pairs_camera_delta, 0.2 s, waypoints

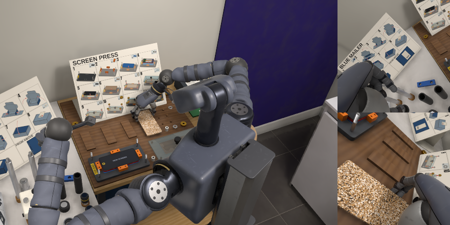R -114 16 1849, -10 71 70, -90 24 -37, 71, tips 15 3 124, 24 89 125, 6 89 125, -10 40 66, -22 39 59. L -358 124 1278, -7 73 68, 54 60 -59, 14, tips 15 -27 124, 15 -67 125, 6 -43 74, -10 -40 66, -21 -39 60. Base. Camera 1311, 7 -73 -68

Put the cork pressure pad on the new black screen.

R: position x=+0 y=+0 z=+0 grip=-16 thumb thumb_x=+1 thumb_y=+20 thumb_z=+0 index index_x=+0 index_y=-8 index_z=+1 middle middle_x=+0 middle_y=-8 middle_z=-1 ring ring_x=+0 ring_y=+0 ring_z=-3 little little_x=+1 little_y=+1 little_z=-3 | L: position x=+0 y=+0 z=+0 thumb thumb_x=+0 thumb_y=+0 thumb_z=+0 index index_x=+0 index_y=+0 index_z=+0 middle middle_x=+0 middle_y=+0 middle_z=+0 little little_x=+1 little_y=+0 little_z=+0 | base forward=+0 left=+0 turn_left=+0.0
